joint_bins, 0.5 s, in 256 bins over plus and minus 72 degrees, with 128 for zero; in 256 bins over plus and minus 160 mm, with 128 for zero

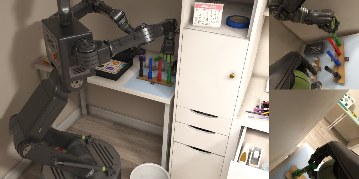R joints 95 -4 -118 32 -76 115 -21, 559 -132 140, 0 0 -100, -63 -78 0, 6, tips 15 36 123, 24 58 124, 6 56 125, -10 43 56, -22 42 51. L joints 94 37 -89 123 61 -77 70, 438 52 193, 0 -1 -100, -94 34 0, 8, tips 15 -30 125, 15 -64 126, 6 -43 74, -10 -40 66, -22 -40 59. Torso joints 352. Base. Camera -402 -1419 1006, 41 73 -55, 87 -49 0

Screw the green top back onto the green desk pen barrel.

139 141 125 174 113 110 106 39 127 111 133 129 137 131 128 139 132 128 128 128 128 128 128 128 128 128 128 128 128 128 21 128 128 128 128 128 128 128 128 128 128 128 128 128 128 128 128 128 128 128
